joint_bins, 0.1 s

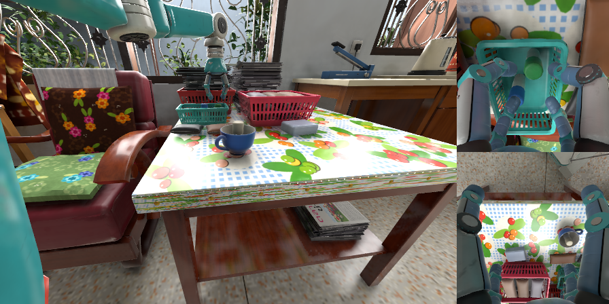R joints 135 34 -77 82 124 -98 -11, 419 5 328, 0 0 -100, 0 100 0, 126, tips 0 -73 123, 72 0 123, 0 72 123, -72 0 123. L joints 87 60 -58 43 83 -96 91, 631 481 109, 0 0 -100, -1 -100 0, 50, tips 0 32 123, 33 0 123, 0 -32 123, -32 0 123. Torso joints 183. Camera 154 56 178, 71 55 -45, 61 -79 0

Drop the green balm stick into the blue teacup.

128 128 128 128 128 128 128 255 128 128 128 128 128 128 128 128 128 128 128 128 123 129 129 132 127 133 130 86 128 126 128 126 128 128 128 130 128 130 128 128 128
